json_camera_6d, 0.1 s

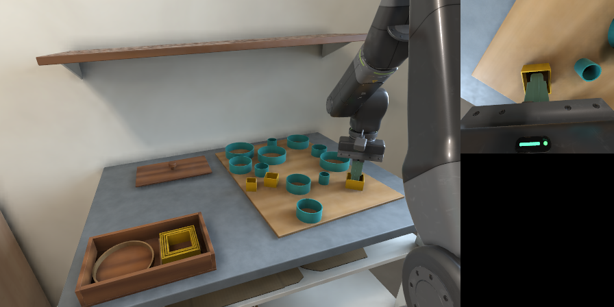R 362 74 753, 5 91 42, -91 -13 39, 0. Base. Camera 437, -5 -90 -42
{"arm": {"position": [0.362, 0.074, 0.753], "rotation": [-0.402, 0.406, -0.821, -0.914, -0.126, 0.386], "gripper": 0.000}, "base": [0.000, 0.000, 0.000]}

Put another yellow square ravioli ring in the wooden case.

{"arm": {"position": [0.362, 0.075, 0.753], "rotation": [-0.410, 0.404, -0.818, -0.910, -0.129, 0.393], "gripper": 0.025}, "base": [0.000, 0.000, 0.000]}
